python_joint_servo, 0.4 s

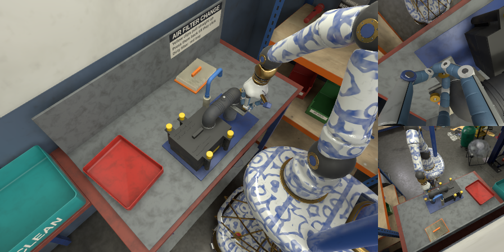R joints 37 15 13 131 2 32 -55, 383 -129 971, 8 5 -100, 87 49 9, 19, tips 0 -13 144, 13 -16 136, -6 16 145. Torso joints 589. Base. Camera 161 458 1725, 36 -39 -85, -73 -69 1
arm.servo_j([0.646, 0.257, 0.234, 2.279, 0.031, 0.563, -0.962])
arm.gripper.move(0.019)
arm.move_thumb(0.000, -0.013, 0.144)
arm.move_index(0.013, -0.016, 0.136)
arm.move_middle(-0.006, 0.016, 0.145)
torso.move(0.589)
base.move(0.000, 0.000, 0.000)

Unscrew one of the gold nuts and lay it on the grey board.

arm.servo_j([0.640, 0.258, 0.240, 2.282, 0.035, 0.567, -0.957])
arm.gripper.move(0.033)
arm.move_thumb(0.000, -0.028, 0.145)
arm.move_index(0.022, 0.006, 0.145)
arm.move_middle(-0.021, 0.019, 0.145)
